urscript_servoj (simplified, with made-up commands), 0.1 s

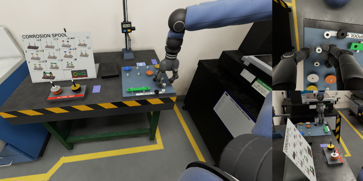R joints 134 61 -137 123 -73 13 69, 608 -430 31, 0 0 -100, 23 97 0, 23, tips 0 -24 177, 15 22 178, -15 22 178. Torso joints 511. Base. Camera 131 -39 531, 67 -27 -69, -38 -93 0
servoj([2.3389, 1.0598, -2.3952, 2.1421, -1.2753, 0.2194, 1.2005])
rq_move(216)
set_thumb([0.000, -0.024, 0.177])
set_index([0.015, 0.022, 0.178])
set_middle([-0.015, 0.022, 0.178])
set_torso([0.511])
set_base([0.000, 0.000, 0.0000])

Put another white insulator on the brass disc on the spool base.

servoj([2.3459, 1.0574, -2.4047, 2.1429, -1.2692, 0.2206, 1.2009])
rq_move(224)
set_thumb([0.000, -0.019, 0.177])
set_index([0.015, 0.017, 0.178])
set_middle([-0.015, 0.018, 0.178])
set_base([0.000, 0.000, -0.0002])
